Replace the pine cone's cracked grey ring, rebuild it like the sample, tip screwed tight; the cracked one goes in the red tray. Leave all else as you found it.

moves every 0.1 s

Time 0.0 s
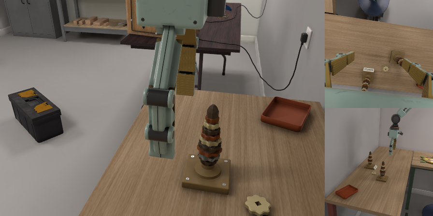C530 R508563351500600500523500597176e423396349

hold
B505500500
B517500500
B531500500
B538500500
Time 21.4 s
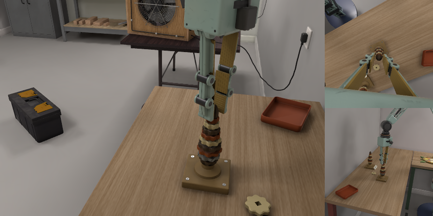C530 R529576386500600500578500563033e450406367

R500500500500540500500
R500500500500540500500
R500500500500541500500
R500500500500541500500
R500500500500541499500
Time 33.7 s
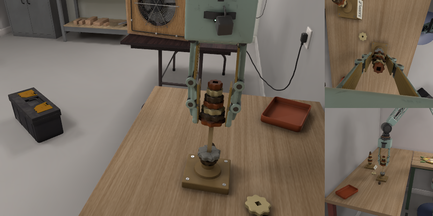C530 R529578386501600500403501523055e451406367

R499469494
R497478487
R494489474
R492497463
R491504457
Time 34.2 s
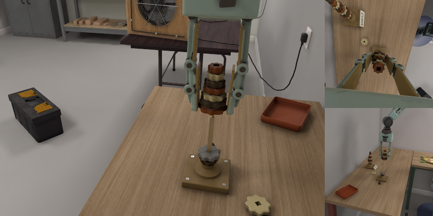C530 R527568376501600500403501523055e444400360

R490511458
R492523467
R495535478
R498546490
R499551498
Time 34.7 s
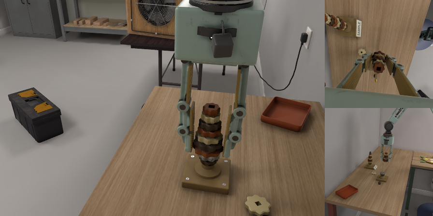C530 R523582361500600501403500523055e451405353

R500554501
R500554501
R500551500
R500547500
R500536501
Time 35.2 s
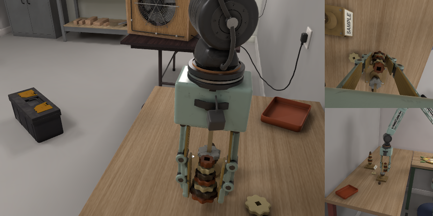C530 R523611361499600500403499523055e470421355

R499525501
R499514500
R500509500
hold
hold
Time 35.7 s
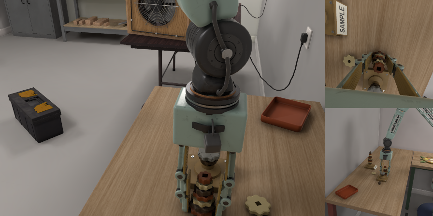C530 R523619361500600500403500523055e475427356

hold
R500501500500500500522
hold
hold
hold
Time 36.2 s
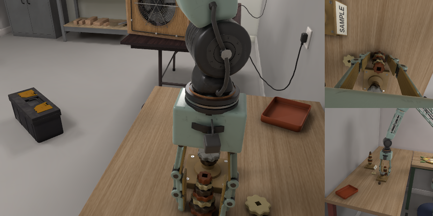C530 R523619361500600500403500523078e475427356

hold
hold
hold
hold
R500495501
R501489503
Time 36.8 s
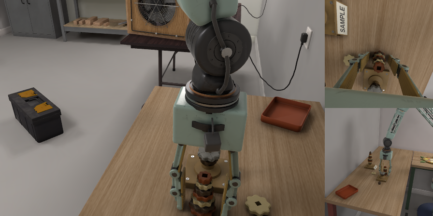C530 R523618361500600500403500523078e475426356

R501479506
R503472511
R504471519
R506477527
R509485535
